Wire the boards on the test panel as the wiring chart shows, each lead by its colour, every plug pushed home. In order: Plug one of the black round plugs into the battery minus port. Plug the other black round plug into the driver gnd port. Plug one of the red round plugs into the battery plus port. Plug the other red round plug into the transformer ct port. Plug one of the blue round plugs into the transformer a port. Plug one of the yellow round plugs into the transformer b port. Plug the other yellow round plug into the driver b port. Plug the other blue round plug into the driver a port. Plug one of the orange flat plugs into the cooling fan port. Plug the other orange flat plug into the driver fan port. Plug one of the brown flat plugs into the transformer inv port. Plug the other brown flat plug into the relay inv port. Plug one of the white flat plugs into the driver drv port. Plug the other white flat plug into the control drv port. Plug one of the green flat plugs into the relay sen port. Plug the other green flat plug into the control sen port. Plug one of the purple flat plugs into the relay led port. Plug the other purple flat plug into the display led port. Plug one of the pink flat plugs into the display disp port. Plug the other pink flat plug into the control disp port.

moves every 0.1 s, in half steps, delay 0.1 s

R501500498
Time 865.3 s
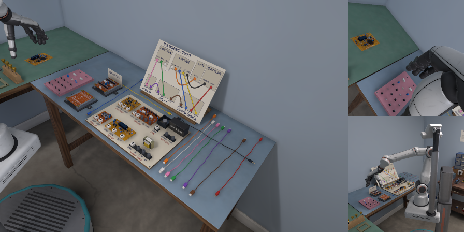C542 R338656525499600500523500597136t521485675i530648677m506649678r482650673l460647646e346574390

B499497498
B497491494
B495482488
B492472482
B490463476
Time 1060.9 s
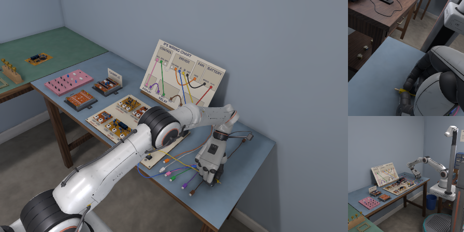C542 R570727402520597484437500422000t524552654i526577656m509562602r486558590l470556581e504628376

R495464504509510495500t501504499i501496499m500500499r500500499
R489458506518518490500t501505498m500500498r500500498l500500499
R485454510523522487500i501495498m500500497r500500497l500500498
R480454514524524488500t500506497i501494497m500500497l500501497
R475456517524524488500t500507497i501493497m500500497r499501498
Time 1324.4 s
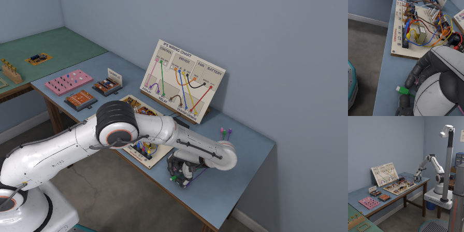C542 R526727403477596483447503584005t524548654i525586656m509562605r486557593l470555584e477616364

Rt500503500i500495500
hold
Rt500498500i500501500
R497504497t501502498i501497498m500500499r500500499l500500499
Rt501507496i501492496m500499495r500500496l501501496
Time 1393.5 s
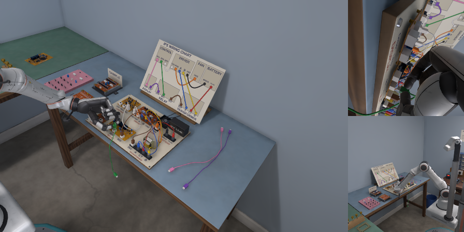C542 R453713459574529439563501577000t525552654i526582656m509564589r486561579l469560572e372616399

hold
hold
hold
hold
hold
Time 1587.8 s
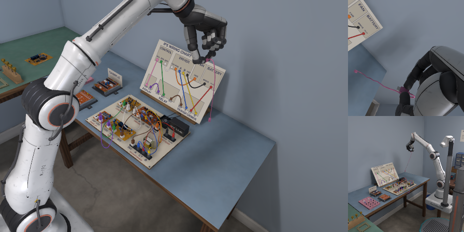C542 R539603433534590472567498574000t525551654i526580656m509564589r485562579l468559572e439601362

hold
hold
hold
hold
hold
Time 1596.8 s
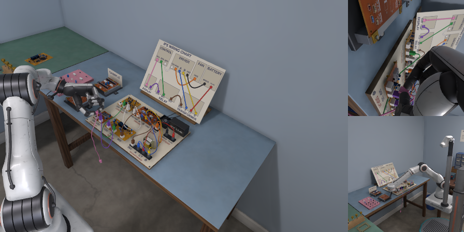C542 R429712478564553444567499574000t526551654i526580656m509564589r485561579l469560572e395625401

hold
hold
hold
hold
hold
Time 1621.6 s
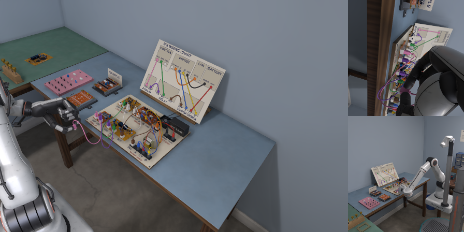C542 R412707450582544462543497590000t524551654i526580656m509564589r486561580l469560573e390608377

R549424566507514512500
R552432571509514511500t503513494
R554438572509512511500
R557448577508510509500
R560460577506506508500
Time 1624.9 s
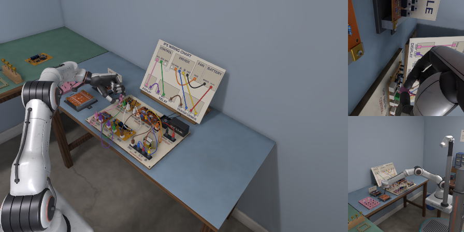C542 R453714510572552455553501585000t526552654i526580656m509564589r486561580l469560573e405639413

R500504497
R502504496
R500504497
hold
hold
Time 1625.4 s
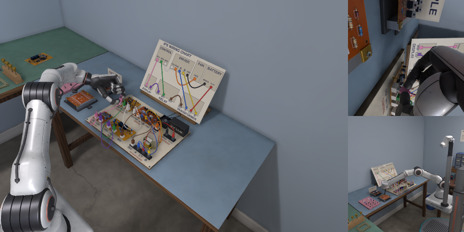C542 R453715510573551454553501585000t525552654i526580656m509564589r486561580l469560573e405640414

hold
R503500497499500498500t504518491i503485493
R503498497500500497500t504519490i503484492
R502498499500502497500t504520490i502483491
R500500497499502496500t504520490i500482491
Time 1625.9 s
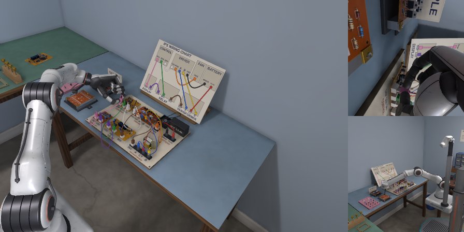C542 R453715510573551454553501585000t526552654i529580656m509564589r486561580l469560573e405641414

hold
R502502496
Rt505520489i495481489
R501506494
hold
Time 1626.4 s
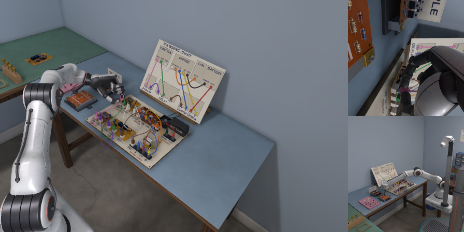C542 R453715510574549453553500585000t524553654i531580657m509564589r486561580l469560573e404642415

Rt507520489i500482489
hold
hold
hold
R502500496t507519490
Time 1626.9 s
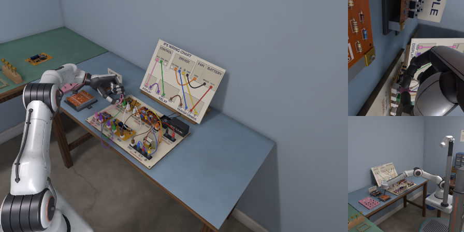C542 R453715510574549454553500585000t525553654i532580656m509564589r486561580l469560573e404642415

R502496496t507517491i497483490
R500492497t507516492i497484491
R500492497t506515492i496485491
R500492497t505515493i496486492
Rt505515493i501488494
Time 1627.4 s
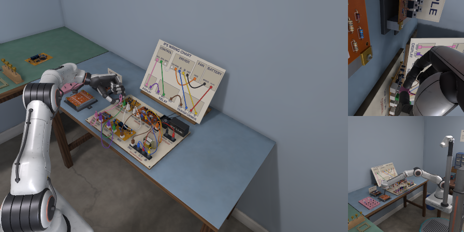C542 R453714510574549453553500585000t528552654i526580656m509564589r486561580l469560573e404642415

Rt504514493i502489495
Rt503514493
hold
hold
hold
R500496497495496507500
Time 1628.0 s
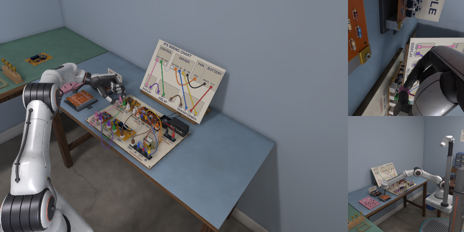C542 R453714510574549453553500585000t529552654i526580657m509564589r486561580l469560573e404641415

R500496497490492513500t501514494
R500494497488492517500
R499496498487492519500
R500496500487492516500
R500498500490492513500
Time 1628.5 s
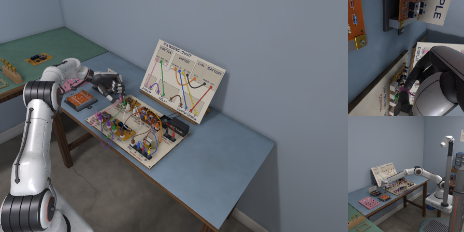C542 R453714511570553453547516587000t529552654i526580657m509564589r486561580l469560573e406638413

R500498497495496509500
hold
R500498497
Rt500513494
hold
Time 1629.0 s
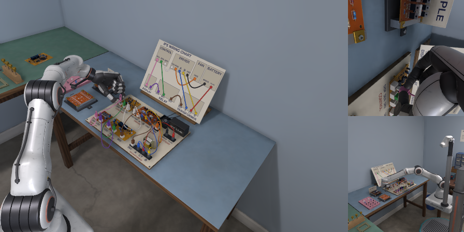C542 R453714511569555453543521588000t529552654i526580657m509564589r486561580l469560573e408637413

hold
hold
hold
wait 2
R500498497507504499500
R502498496512508498500
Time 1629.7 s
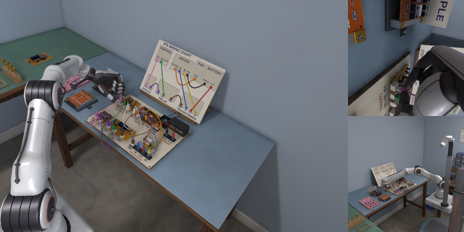C542 R452714511569555453543521588000t527552654i526580657m509564589r486561580l469560573e408637413

R501498494513508497500
R500500497512506498500
R500500497
R500502497
R500504497
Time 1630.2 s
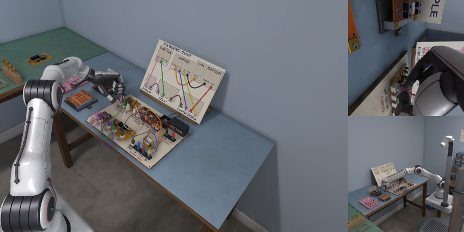C542 R452715510567558454548512587000t527552654i526580657m509564589r486561580l469560573e407636412

R500504497
hold
hold
R500502497502504496500
R497502497504506489500
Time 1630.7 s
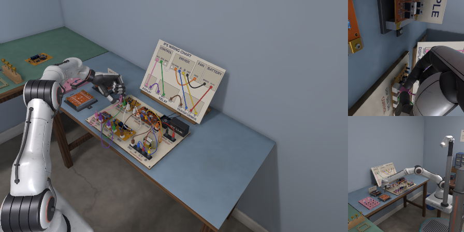C542 R452715510567558454548512587000t526552654i526580657m509564589r486561580l469560573e407637412

R497502497504512489500
R499502496501514492500
R500504497501504494500
R499504496500492497500
R501502494499488498500t502513494i502488493
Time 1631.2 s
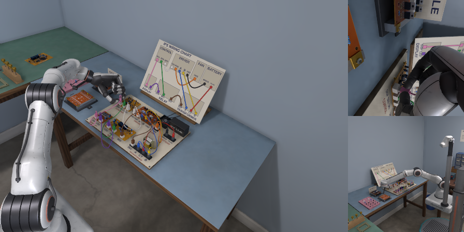C542 R452716510568555451555506584000t526552654i526580657m509564589r486561580l469560573e406641414

R501504494497488500500
R501504494498498501500
R502504496500508500500
hold
hold
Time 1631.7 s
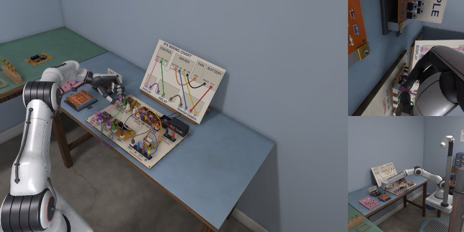C542 R452716511569554453553506585000t525552654i526580656m509564589r486561580l469560573e406640414

hold
Rt504518491i504482490m500499501
R502502493500502500500t504521489i504479488
R502504493500504500500t505522489
R502504493500508500500m500500499
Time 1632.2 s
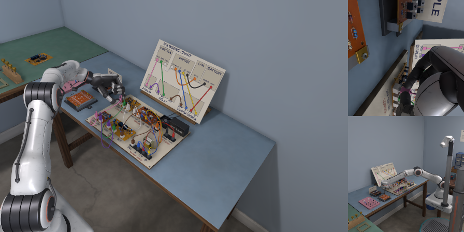C542 R452716510569554452553506584000t525552654i526580656m509564590r486561580l469560573e406641414

R502506493498508501500i503478487
R502508493497506500500
R501508492499498498500
R501508492499490498500
R502508490498484501500
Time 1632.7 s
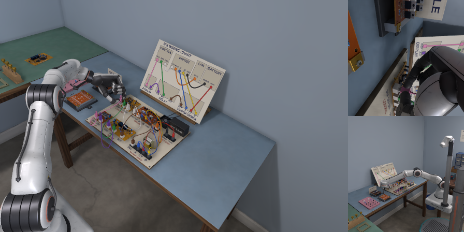C542 R453716510568555451555506583000t525553654i527581656m509564589r486561580l469560573e406641415

R501510492498486501500
R502510490498496501500
R502512493497508500500
hold
R501512492499504498500
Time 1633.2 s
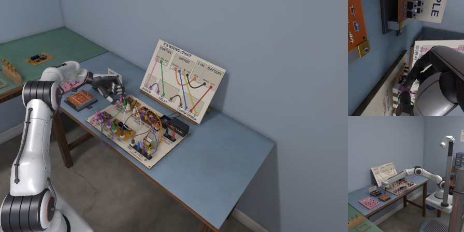C542 R453716510570555454551506586000t525553654i527581656m509564589r486561580l469560573e406639414

hold
hold
R502510490503500500500t505523488i504477486
R503512487508502501500t505524487i504475485
R503512487510506500500t506525487
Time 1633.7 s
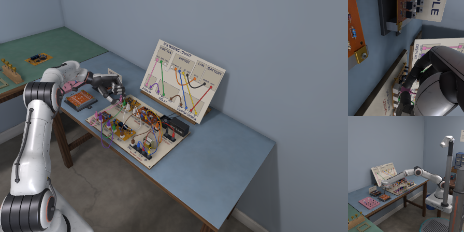C542 R453716510569555454553505585000t524553654i526581656m509564589r486561580l469560573e406640414

R504512489510510500500
R504514489504502499500
R504514489500492500500
R502512490499484498500
R503514487499484498500
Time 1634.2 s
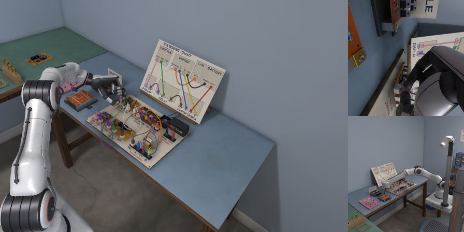C542 R453717510569559459553498585000t525553654i526581656m509564589r486561580l469560573e406635411

R504514489497498500500
R505514491497510500500
R504516492497510500500
hold
hold
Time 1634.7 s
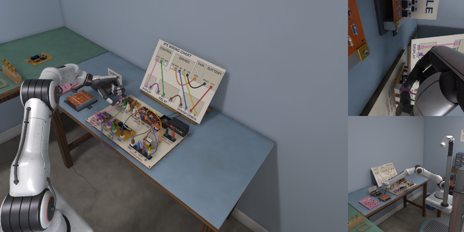C542 R453717510569559459553498585000t525553654i526581656m509564589r486561580l469560573e406636412

hold
R504506489t503513494i503487493
R504502489t499500500i500499500
R502502490t500499500i499500500
Rt500498500i499501500
Rt500497500i500500499
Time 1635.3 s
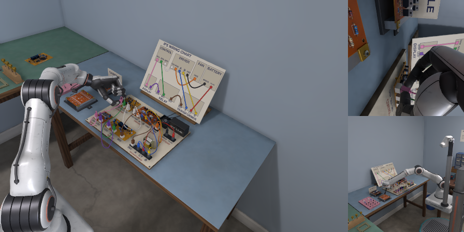C542 R453717509569559458553498585000t525552654i525583657m509564589r486561580l469560573e406636412

R501498494t500497500i500501499
R491490502t500497500i500502499
R480482511i500502500
R476472515503498500500
R476462515m500499503r500499502l500499502
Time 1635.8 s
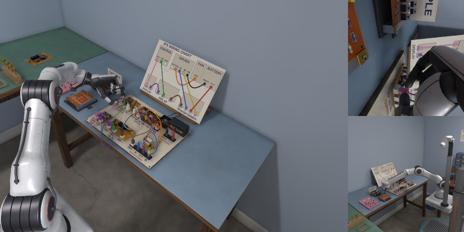C542 R450714511569559458553498585005t525548654i525586656m509564589r486561580l469560573e405637412

R476448512t500499501m500499508r500496505l501497504
R476444512t499498501m500499508r500497509l501497508
R485462507m500500509r500499506l500499505
R496486501m500500508r500500503l500499503
Rm500500507r500500503l501500502
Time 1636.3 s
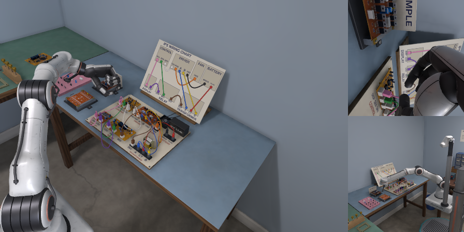C542 R445705514569559459552498585006t525547655i525587656m509562599r486558588l469557580e403637412

Rm500500503l501500502
R496494495t500497500i499503500m500500502r500500503l501500502
R473474496t500492500i499508500r500500503l500500502
R448454493t499490500i498510500l500500502
R427444487i499507500r500500502l500500502
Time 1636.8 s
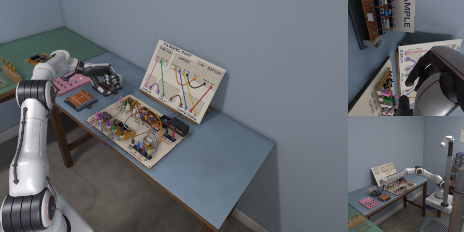C542 R439700514569559459552498585017t524540655i524594656m509562605r486558593l469556583e401636411

R418450479l501499501
R415462471l501499501
R413472462
R412480455
R411486454
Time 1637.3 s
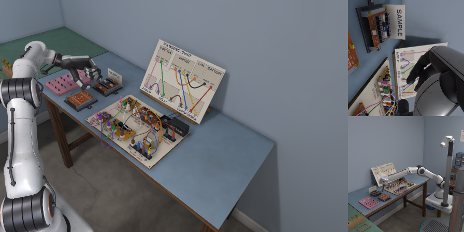C542 R416690506570559460552497585022t523536655i524597656m509562605r486557594l470555585e391632406

R413490453
R413490453
R411490454
R411492454
R413492452
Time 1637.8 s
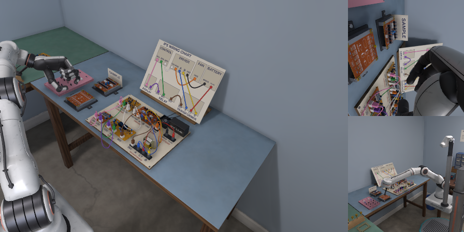C542 R394688495570559460552497585022t523536655i524597656m509562605r486557594l470555585e383630401

R413490452
R421492456
R430494461
R461496477
R488498492
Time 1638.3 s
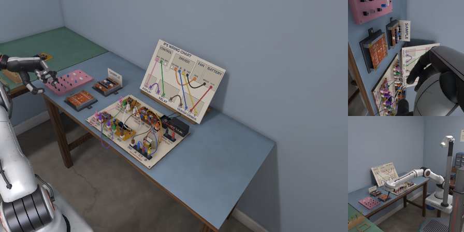C542 R373686485570559460552497586022t523536655i524597656m509562605r486557594l470555585e374632397

hold
hold
R503500497
hold
hold
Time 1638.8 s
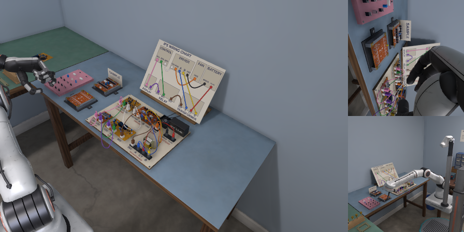C542 R372686484570559459552498585022t523536655i524597656m509562605r486557594l470555585e373633397

hold
hold
hold
hold
hold
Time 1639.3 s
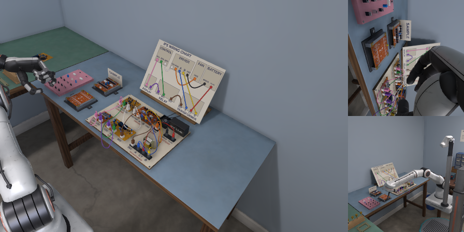C542 R372686484570559459552498585022t523536655i524597656m509562605r486557594l470555585e373633397

done
